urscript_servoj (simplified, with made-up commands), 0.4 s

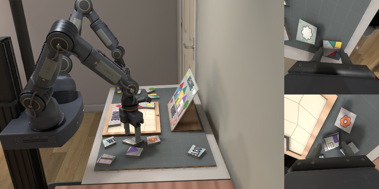R joints 8 33 4 106 -33 44 -17, 449 -248 47, 0 0 -100, 60 -80 0, 67. L joints 17 23 -3 121 -34 34 -67, 360 321 33, 0 0 -100, -97 -25 0, 55. Torso joints 506. Base. Camera 535 -1330 697, -3 92 -39, 100 1 -6
right: servoj([0.1393, 0.5752, 0.0704, 1.8522, -0.5688, 0.7702, -0.3004])
right: rq_move(99)
left: servoj([0.2979, 0.4007, -0.0476, 2.1091, -0.5861, 0.5893, -1.1752])
left: rq_move(126)
set_torso([0.506])
set_base([0.000, 0.000, 0.0000])

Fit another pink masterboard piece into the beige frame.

left: servoj([0.2103, 0.3508, -0.0019, 2.0903, -0.5499, 0.6996, -1.1138])
left: rq_move(132)
set_base([0.000, 0.000, 0.0001])
